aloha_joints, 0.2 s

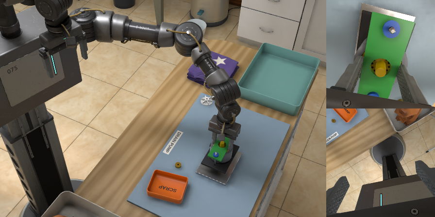R joints 159 -2 -100 96 -61 67 -160, 314 37 1473, 0 0 -100, 0 -100 0, 110. L joints 89 41 -117 61 -65 12 41, 592 472 985, 0 0 -100, -95 -31 0, 55. Torso joints 893. Base. Camera 1213 -418 2281, -51 47 -72, 69 73 -1
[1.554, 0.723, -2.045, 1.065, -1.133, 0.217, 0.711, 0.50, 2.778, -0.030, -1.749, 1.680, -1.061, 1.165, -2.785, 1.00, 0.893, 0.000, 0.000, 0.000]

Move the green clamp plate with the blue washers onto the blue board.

[1.554, 0.723, -2.045, 1.064, -1.132, 0.218, 0.710, 0.41, 2.778, -0.031, -1.749, 1.679, -1.061, 1.165, -2.785, 1.00, 0.892, 0.000, 0.000, 0.000]
